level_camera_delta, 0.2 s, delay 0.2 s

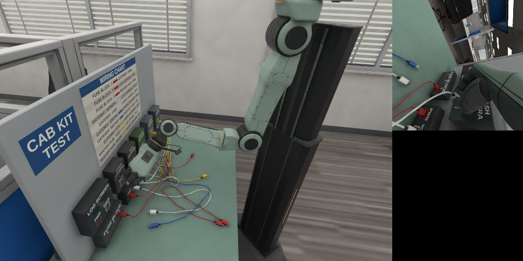R -234 638 616, -56 82 7, -19 -5 -98, 0, tips 15 43 148, 22 70 150, 8 54 76, -13 52 68. Base. Camera 816, 2 53 85, 100 -4 0

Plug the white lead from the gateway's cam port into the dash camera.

R499503501487513500500t510538483i507462480m500499500r500500500 B500500500
